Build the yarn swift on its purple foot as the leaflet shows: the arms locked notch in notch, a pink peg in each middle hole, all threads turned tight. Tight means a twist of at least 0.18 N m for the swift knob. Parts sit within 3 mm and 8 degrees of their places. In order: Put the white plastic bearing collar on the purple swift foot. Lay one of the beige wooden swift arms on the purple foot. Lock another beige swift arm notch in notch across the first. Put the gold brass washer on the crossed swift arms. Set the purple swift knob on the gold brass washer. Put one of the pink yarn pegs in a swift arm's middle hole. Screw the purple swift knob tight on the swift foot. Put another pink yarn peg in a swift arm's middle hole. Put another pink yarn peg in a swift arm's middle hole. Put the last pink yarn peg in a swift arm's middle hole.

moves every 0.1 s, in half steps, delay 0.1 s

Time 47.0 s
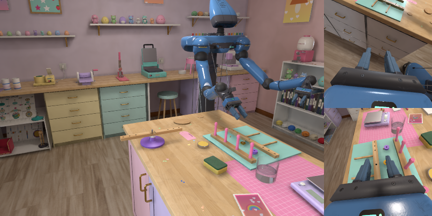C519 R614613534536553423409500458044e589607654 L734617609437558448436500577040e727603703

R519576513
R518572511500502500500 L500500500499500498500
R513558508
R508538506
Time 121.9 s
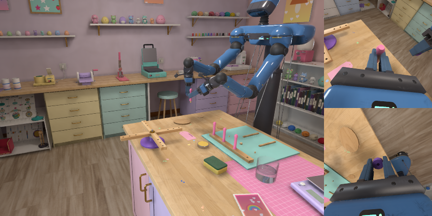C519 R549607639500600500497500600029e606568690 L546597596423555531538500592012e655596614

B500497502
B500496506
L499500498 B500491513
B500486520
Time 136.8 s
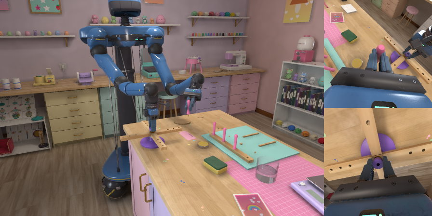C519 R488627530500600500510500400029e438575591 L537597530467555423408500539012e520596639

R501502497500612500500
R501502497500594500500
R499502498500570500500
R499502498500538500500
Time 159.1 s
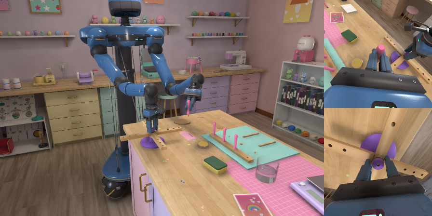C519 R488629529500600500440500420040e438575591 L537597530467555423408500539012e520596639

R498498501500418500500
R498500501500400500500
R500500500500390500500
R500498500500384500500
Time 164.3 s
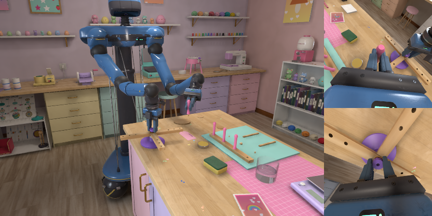C519 R488629529499600500581501442029e438574591 L537597530467555423408500539012e520596639

R499498498499530498500
hold
hold
hold
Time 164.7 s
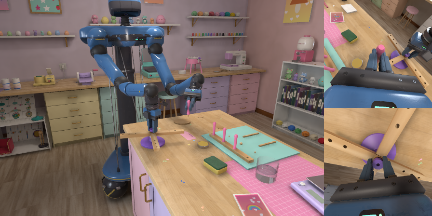C519 R488629529500600500572500430029e438575591 L537597530467555423408500539012e520596639

hold
R497498499500506500511
hold
hold
hold
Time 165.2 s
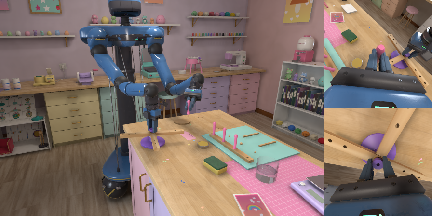C519 R488629529500600500571500429040e438574591 L537597530467555423408500539012e520596639

hold
hold
R498496501 L491502499
R494488496 L477506493
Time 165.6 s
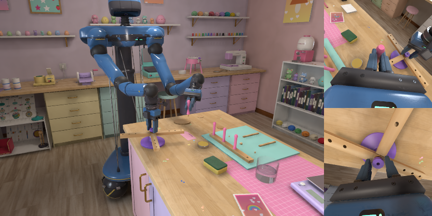C519 R488628529500600500570500429040e438574591 L537597530467555423408500539012e519596639

R483476487498502501500 L454514483
R467464477497504499500 L433520476
R452460470496508495500 L418524470
R441458463495516491500 L410526469
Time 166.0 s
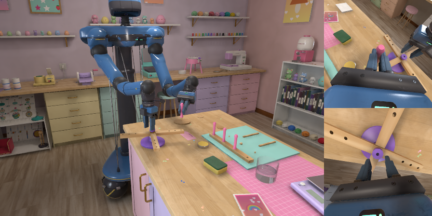C519 R481621524502600498567497426040e434576590 L523602525467555423408500540012e512599639

R435460463493526485500 L405528468
R433462463489536480500 L405530468
R432468468488540477500 L410528469
R433470470489542474500 L415524471
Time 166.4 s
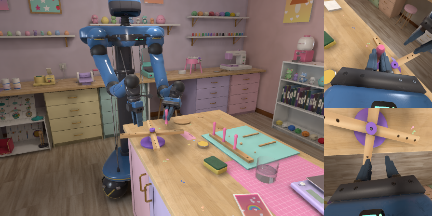C519 R466613516515598488545483413040e422585589 L502609518467555423408500540012e502601637

R432470474493540473500 L429520477
R431470477492540471500 L450516483
R430472479494540470500 L469508489
R429474482498538469500
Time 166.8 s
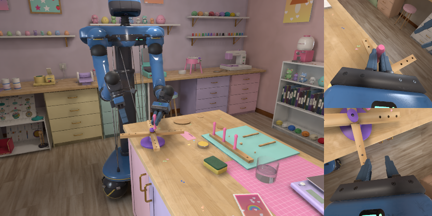C519 R450606511530592475511471405040e410593591 L490612514467555423408500539012e497600636

R427474484498536469500
R428474486499536466500
R427474490501536466500 L500500500
R426474493503534463500
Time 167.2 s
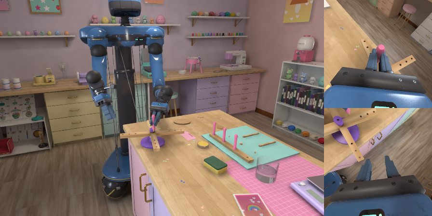C519 R436601509543583465480471406040e401597593 L489612514467555423408500539012e497600636

R425476497504532463500
R424476500504530463500
R427476503506528462500
R432478506507526464500
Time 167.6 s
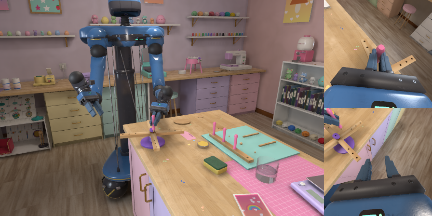C519 R417595509557568454448486416040e386603599 L489612514467555423408500540012e497600636

R443482506506522468500
R458486506505514477500
R476492504502508487500
R492498501
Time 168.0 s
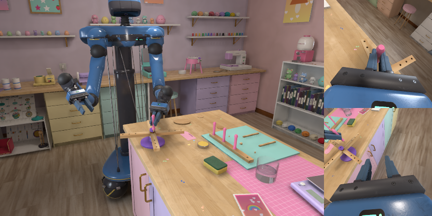C519 R407592510562559449437499423040e380606603 L489612514467555423408500539012e497600636

hold
R500498500
hold
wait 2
L501498502
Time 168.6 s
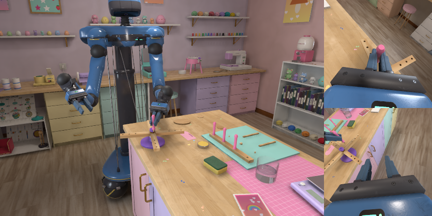C519 R407592510562559448437499423040e380606603 L489612515467555423408500539012e497600636

hold
L502498499
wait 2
L501500489
L503500476
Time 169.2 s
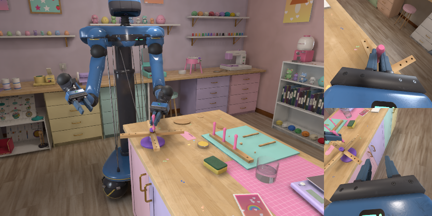C519 R407592510562559448437499423040e380606603 L490612514467555423408500539012e497599635

L506500462501500502500
L509502451
L510504446
L510506448500500500500
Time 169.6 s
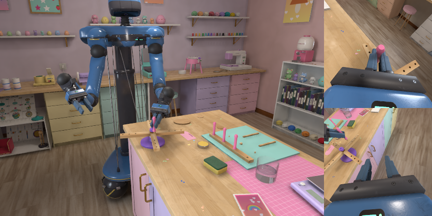C519 R407592510562559448437499423040e380606603 L491613504466555423408499540012e499591626

L508510453
L507516464501500502500
L504518480
L501518491
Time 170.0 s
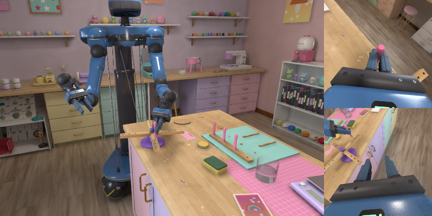C519 R407592510562559448437499423040e380606603 L492615496466555424408498540012e500582619

L499518498
L500516500
L500512500
L500508500
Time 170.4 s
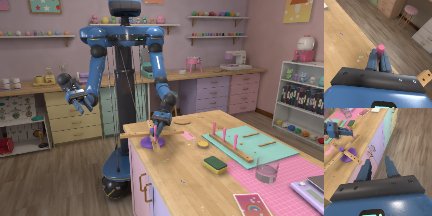C519 R407592510562559448437499423040e380606603 L492620494466555424408498540012e500580618

hold
hold
hold
L501506502
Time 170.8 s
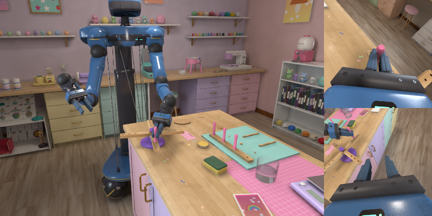C519 R407592510562559449437499423040e380606603 L492620494466555423408498540012e500580618

L501512502
L501512502
L500508500500500500528
L498504501
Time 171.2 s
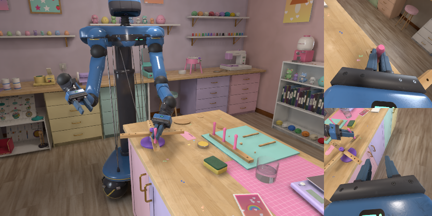C519 R407592510562559448437499423040e380606603 L492623494466554423408498540012e500579617

hold
hold
hold
hold
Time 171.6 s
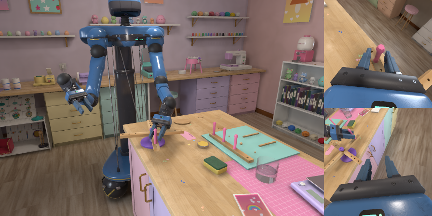C519 R407592510562559448437499423040e380606603 L492623494466554423408498540040e500579618

L503498503
L509496516
L515492533
L528486552
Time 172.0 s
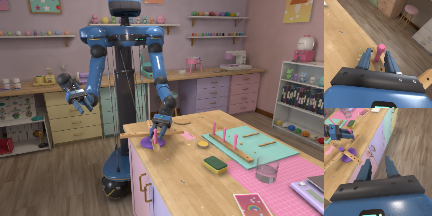C519 R407592510562559449437499423040e380606603 L493623496466554423408498540040e500582619

L539482567
L550484576500498500500
L559486577500494500500
L565488575500494500500
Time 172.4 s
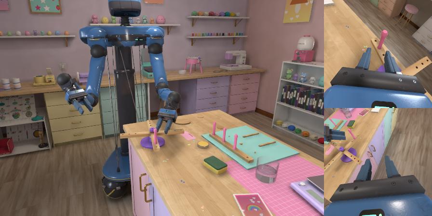C519 R407592510562559449437499423040e380605603 L504619512467554423408499538040e504599636

L570492572500494500500
L576498565500492500500
L582502561498492501500
L583504559498492501500
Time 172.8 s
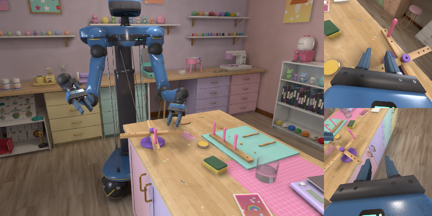C519 R407592510562559449437499423040e380605603 L518618525472554421406499533040e507604644

L585508554500492500500
L588510551500492500500
L589512546500490500500
L590516544499490498500
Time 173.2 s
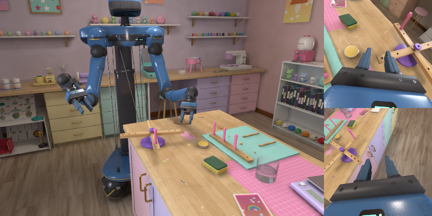C519 R407592510562559449437499423040e380606603 L540619538477554419404499526040e514608653

L594518541499492498500
L594518536500492500500
L593520532500492500500
L590520529500492500500
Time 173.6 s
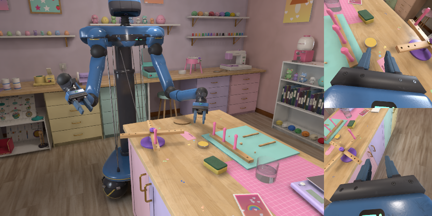C519 R407592510562559448437499423040e380606603 L558623546482553417402499521040e519607655

L580520524500492500500
L563516517499494498500
L542512511499496498500
L521504506
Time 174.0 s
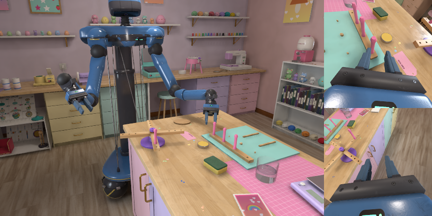C519 R407592510562559448437499423040e380606603 L577628551487553416401500515040e528603656

hold
hold
L500500500
hold
hold
